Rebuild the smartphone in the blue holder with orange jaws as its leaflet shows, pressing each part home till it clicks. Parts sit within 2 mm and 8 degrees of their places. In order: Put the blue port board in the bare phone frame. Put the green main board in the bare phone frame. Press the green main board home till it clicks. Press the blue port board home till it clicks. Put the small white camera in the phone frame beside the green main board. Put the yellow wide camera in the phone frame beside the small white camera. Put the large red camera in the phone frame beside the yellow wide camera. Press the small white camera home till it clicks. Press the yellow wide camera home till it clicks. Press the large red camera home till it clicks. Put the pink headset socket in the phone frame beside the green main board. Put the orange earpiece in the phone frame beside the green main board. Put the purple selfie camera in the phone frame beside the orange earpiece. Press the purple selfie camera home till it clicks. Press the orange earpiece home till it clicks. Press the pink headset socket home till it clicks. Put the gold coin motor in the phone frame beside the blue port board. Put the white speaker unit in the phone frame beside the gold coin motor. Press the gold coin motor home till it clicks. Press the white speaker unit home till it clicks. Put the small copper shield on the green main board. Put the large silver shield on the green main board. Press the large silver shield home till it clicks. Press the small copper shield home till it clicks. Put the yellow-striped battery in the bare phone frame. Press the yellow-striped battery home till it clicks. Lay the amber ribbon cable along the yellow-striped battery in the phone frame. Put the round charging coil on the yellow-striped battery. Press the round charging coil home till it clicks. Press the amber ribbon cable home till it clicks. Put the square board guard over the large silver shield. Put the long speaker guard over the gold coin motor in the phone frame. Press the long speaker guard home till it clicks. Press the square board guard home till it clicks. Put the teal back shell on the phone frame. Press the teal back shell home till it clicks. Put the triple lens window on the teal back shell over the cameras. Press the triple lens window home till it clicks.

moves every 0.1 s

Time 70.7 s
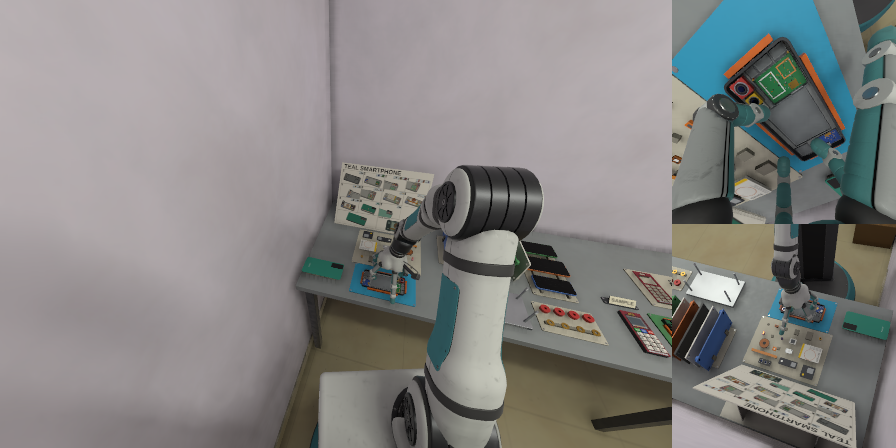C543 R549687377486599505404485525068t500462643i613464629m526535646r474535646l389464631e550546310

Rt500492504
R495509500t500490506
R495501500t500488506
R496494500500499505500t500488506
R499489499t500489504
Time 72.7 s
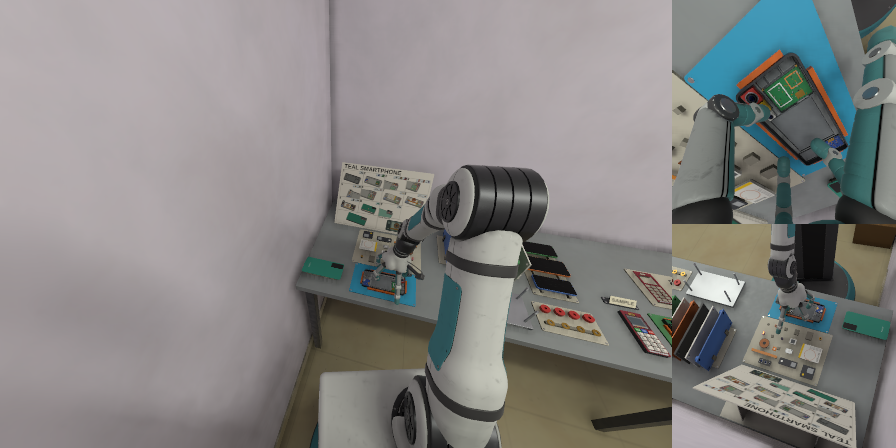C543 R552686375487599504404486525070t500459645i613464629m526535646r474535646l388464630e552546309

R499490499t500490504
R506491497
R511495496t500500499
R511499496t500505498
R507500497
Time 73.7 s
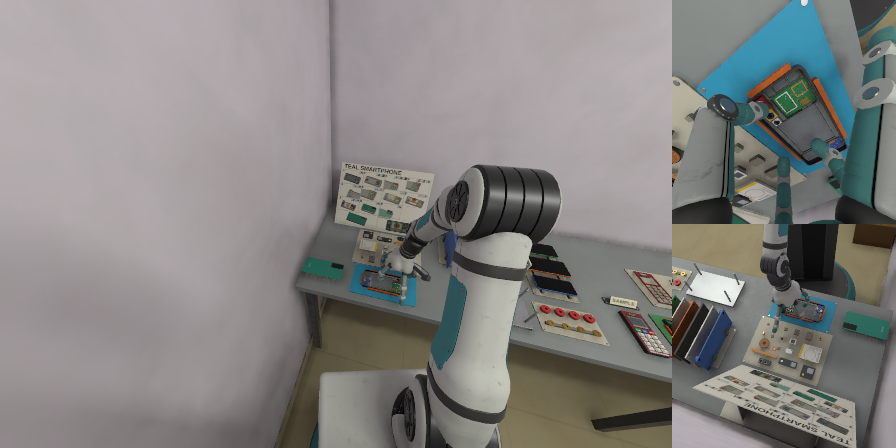C543 R556686374484599504404483524070t500459645i613464629m526535646r474535646l388464630e554546308

R499518499t500497501
R498519500t500495503
R496517500t500492505
R495510500t500489506
R495503500t500488507
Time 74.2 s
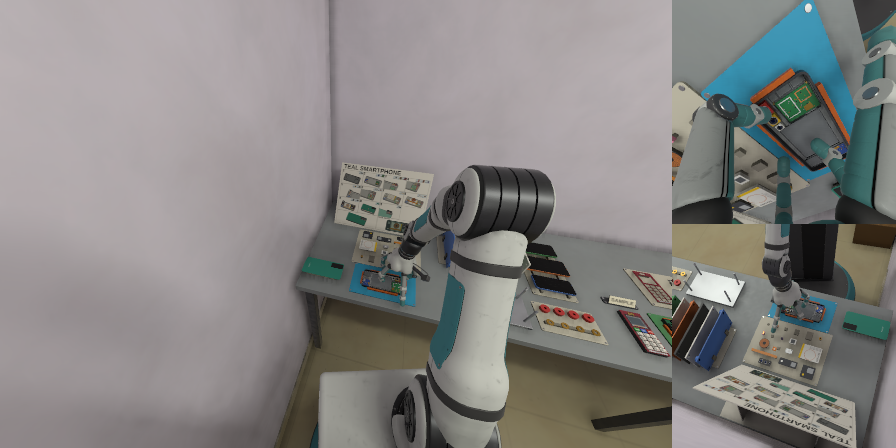C543 R556687375487599504404487525068t500462643i613464629m526535646r474535646l388464630e554546309

R496498500t500487506
R497493499501499504500t500496500m499499498r502498498
R499491499t500505493m497496494r504496494
R501489499t500512487m495493490r505493490
R501491499t500511489m494492489r506492489
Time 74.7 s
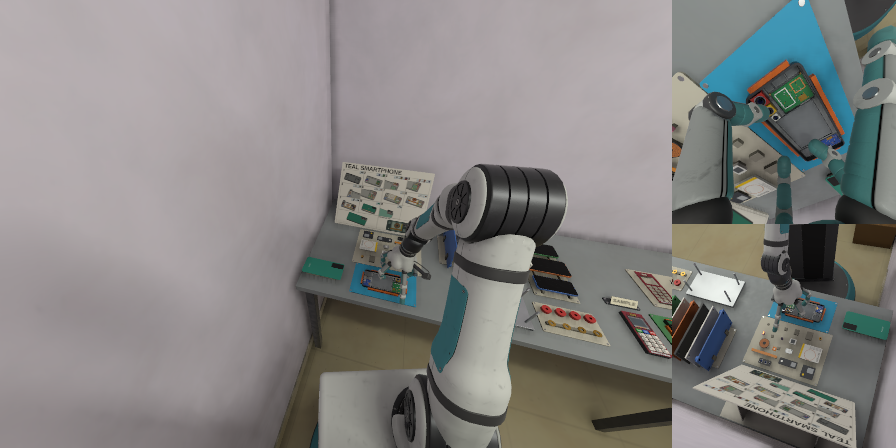C543 R555683374484599504404484524064t500460642i613464629m524532643r477532642l388464630e554544305

R500495499t500509493m494492492r506492492
R500498499t500508497m494492496r506492496
Rm494492499r506492499
Rm496495499r503495499
Rt500503500m497495500r503495500
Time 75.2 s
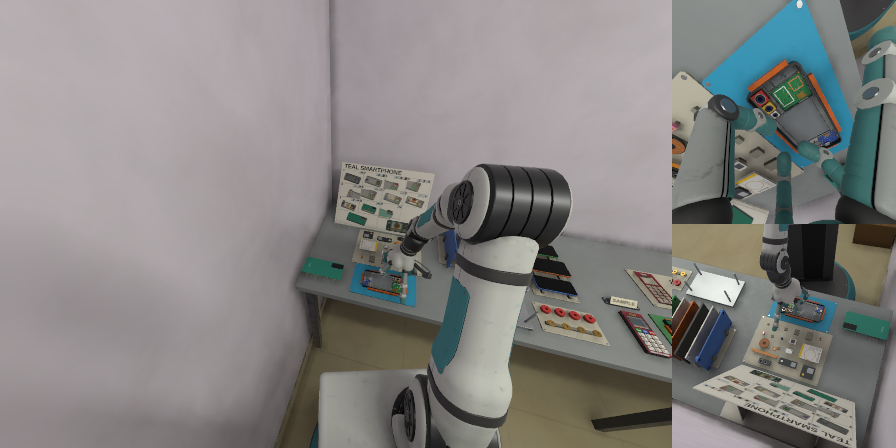C543 R555682374483598505404483524033t500474633i613464629m514519633r486519633l388464630e554544304

Rt500503500m497496500r503496500
Rt500504500
Rt500506500
Rt500502499i499500501m499498499r501499499l499500499
R506500504500500499500t500501500i499500500m499498500r501498500
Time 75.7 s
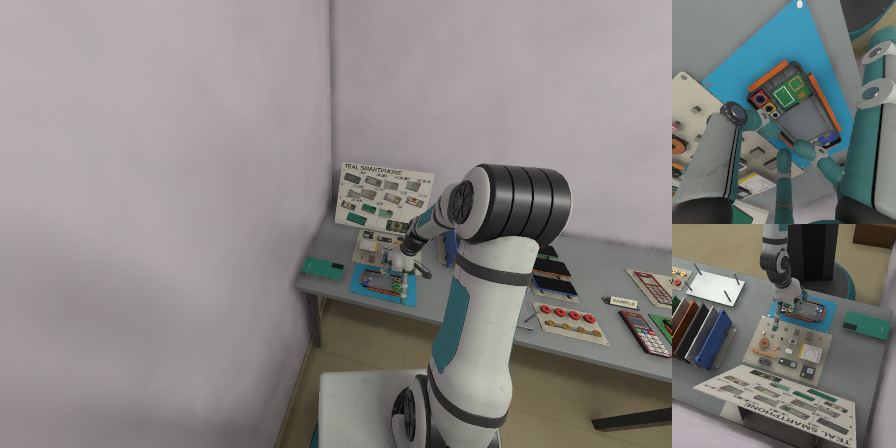C543 R555682374483598505404483524023t500480633i613463629m511515633r489515633l388464630e554544304

R514501511499500498500t500503500m497496500r503496500
R525502522499501496500t500505500r502497500l498499498
R535504532498501494500t500505500
R542504537498501492500t500501499m499498499r501499499l498499498
R544505538498501492500t500501499i499500501m499498498r502498499l501500501
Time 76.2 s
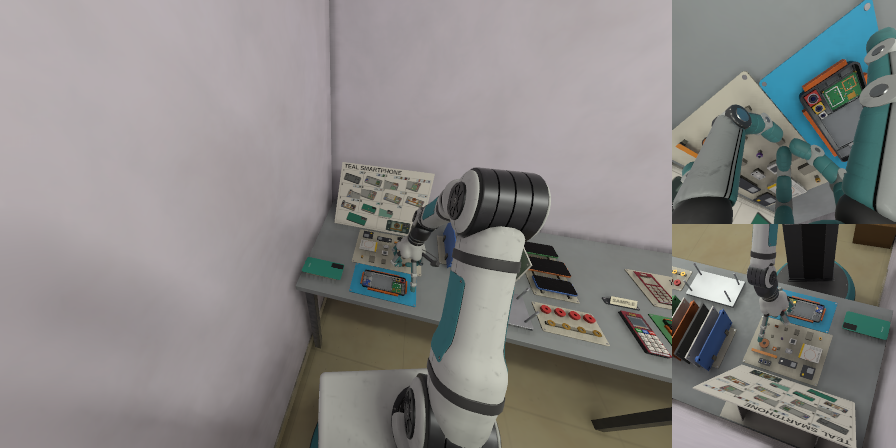C543 R570684387492600502404492525014t500484632i612464629m508511633r491512633l388464630e558551314

R537503532499501493500t500501500i501500500m500500499r500499500l499500499
R526502523500501495500i500500501m500501500
R515501513500500497500t500501501i501500500
R507500506500500498500l498499498
Rr500501500
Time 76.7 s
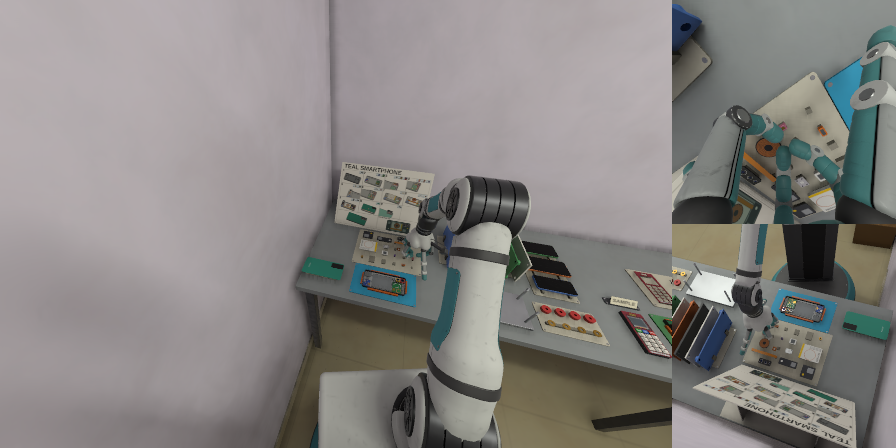C543 R583685398499600500403499526012t500485633i613463629m508511632r491511632l389464631e562558321

hold
R500500499
hold
hold
R500504499
R500512499
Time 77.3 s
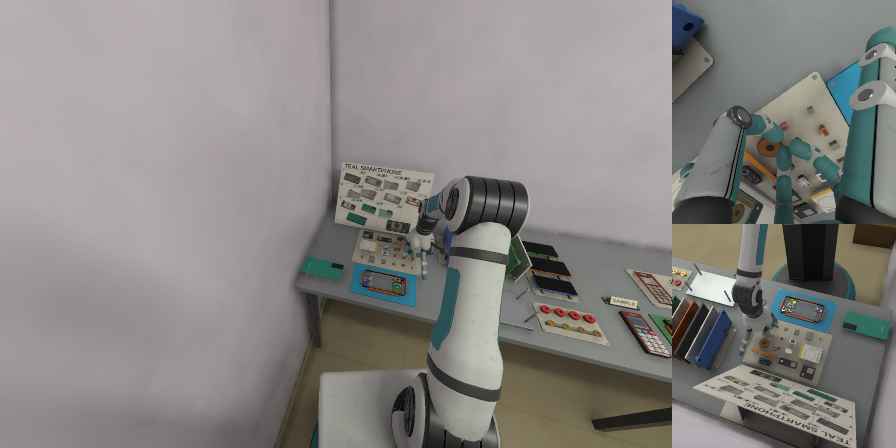C543 R583686398500600500403500526013t500485633i613464629m508512632r492512632l387463629e562559321

R500515499
R500510499
R500504499
R500502499
R500502499
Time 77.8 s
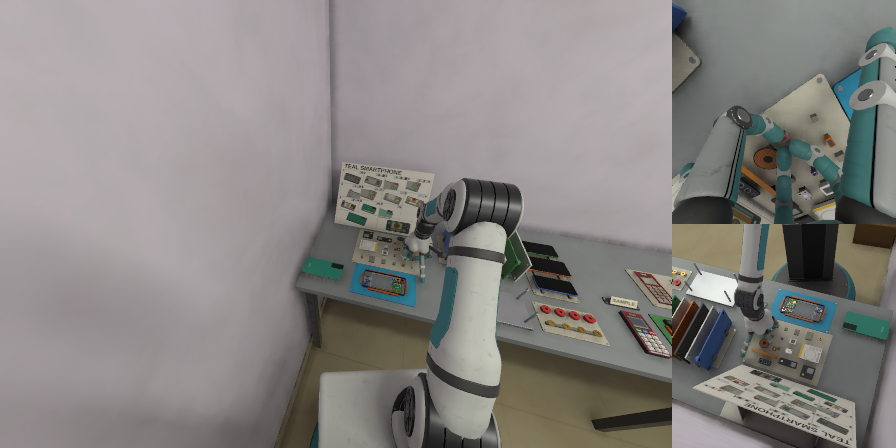C543 R583691398500600500403500526013t500485633i613464629m508512632r492512632l387463629e563561323

hold
hold
Rt500502500m499499500r501498500
Rt500505500m498496500r503496500
Rt500505500
Rt500505500m497496500r503496500
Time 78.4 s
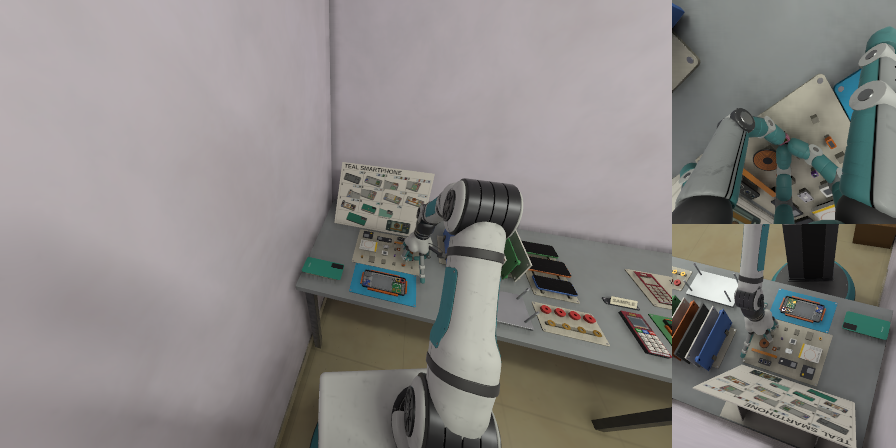C543 R583691398500600500403500526007t500489633i613464629m507509633r493509633l387463629e563561324

Rt500501499m499500499r501499499l501500500
Rt500502498i498500501m499499498r501498498l502501502
R501499499i497501503l503501503
R501497499i497501503l502501502
R500496499t500501499
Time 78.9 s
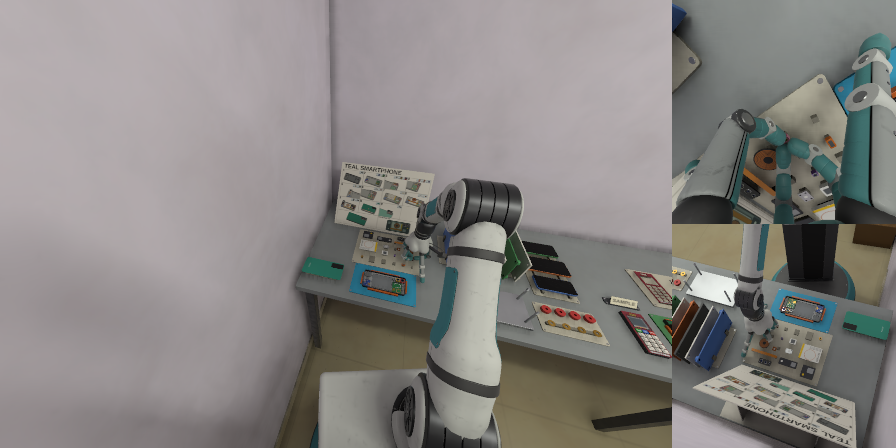C543 R583691398500600500403500526007t500490633i609465633m507509633r493509633l391464632e563561323

R500495499
R500494499i499500501r502498498l501500501
R500495499
R500496499
hold
